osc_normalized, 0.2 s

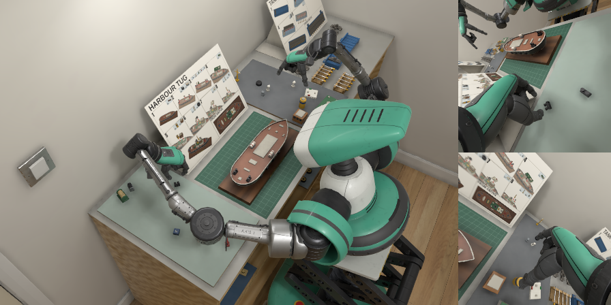R 468 -347 175, 1 1 -100, 100 -1 1, 72, tips 15 -12 123, 15 105 124, 6 44 74, -9 40 66, -21 39 60. L 618 200 59, 4 -3 -100, 57 82 0, 20, tips 15 -23 125, 16 -71 126, 6 -44 74, -10 -40 66, -22 -39 59. Base. Camera 26 771 1155, 35 -53 -77, -84 -55 0

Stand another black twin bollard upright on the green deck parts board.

[0.000, 0.000, 0.000, 0.000, 0.000, 0.000, -0.49, 0.000, 0.000, 0.000, 0.000, 0.000, 0.000, 0.000, 0.000, 0.000, 0.000, 0.000, 0.000, 0.000, 0.000, 0.000, 0.016, -0.017, -0.011, 0.030, 0.041, 0.001, 0.59, 0.000, 0.000, 0.000, 0.000, 0.000, 0.000, 0.000, 0.000, 0.000, 0.000, 0.000, 0.000, 0.000, 0.000, 0.000, 0.000, 0.000, 0.000]
